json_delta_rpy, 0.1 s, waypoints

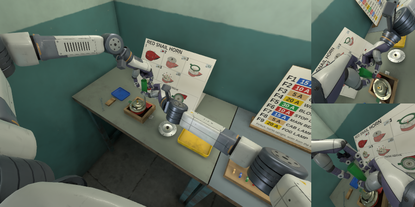R 576 290 164, 0 95 -31, 100 0 0, 11, tips 15 29 124, 16 65 125, 7 45 62, -10 42 56, -22 42 51. L 575 295 207, 0 0 -100, -65 76 0, 24, tips 15 -20 125, 15 -74 126, 6 -43 74, -10 -40 66, -22 -39 60. Base. Head 24 48. Camera 122 32 646, 61 27 -74, 41 -91 0

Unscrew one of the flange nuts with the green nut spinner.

{"right": {"position": {"x": 0.4, "y": 0.1, "z": 0.4}, "rotation": {"roll": 0.0, "pitch": 0.0, "yaw": 0.2}, "grip": 0.00, "thumb": {"thumb_x": 1.0, "thumb_y": 11.7, "thumb_z": -3.4}, "index": {"index_x": 1.5, "index_y": -11.7, "index_z": -3.6}, "middle": {"middle_x": 0.0, "middle_y": 0.0, "middle_z": -0.1}, "ring": {"ring_x": -0.1, "ring_y": 0.2, "ring_z": -0.1}, "little": {"little_x": 0.9, "little_y": -1.3, "little_z": 1.2}}, "left": {"position": {"x": 0.6, "y": -0.8, "z": -0.1}, "rotation": {"roll": 0.1, "pitch": 0.1, "yaw": -32.4}, "thumb": {"thumb_x": 0.0, "thumb_y": 0.4, "thumb_z": 0.0}, "index": {"index_x": 0.0, "index_y": -0.2, "index_z": 0.0}, "middle": {"middle_x": 0.0, "middle_y": -0.1, "middle_z": -1.2}, "ring": {"ring_x": 0.0, "ring_y": -0.1, "ring_z": -0.1}, "little": {"little_x": 0.2, "little_y": 0.1, "little_z": 0.0}}, "head": {"pan": -0.1, "tilt": 0.0}}
